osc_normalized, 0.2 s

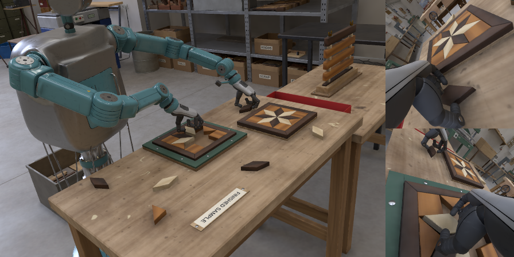R 425 150 34, -3 6 -100, 86 52 1, 21, tips 17 21 107, 17 70 108, 6 45 63. L 560 474 7, 0 0 -100, -100 4 0, 30, tips 16 -16 107, 16 -79 107, 6 -44 74. Base. Camera 1086 -1003 687, -44 78 -43, 89 44 -12

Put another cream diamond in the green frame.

[-0.021, 0.004, -0.020, -0.001, 0.001, -0.050, 0.87, 0.000, 0.000, 0.000, 0.000, 0.000, 0.000, 0.000, 0.000, 0.000, 0.000, 0.000, 0.000, 0.000, 0.000, 0.000, 0.38, 0.000, 0.000, 0.000, 0.000, 0.000, 0.000, 0.000, 0.000, 0.000, 0.000, 0.000, 0.000]
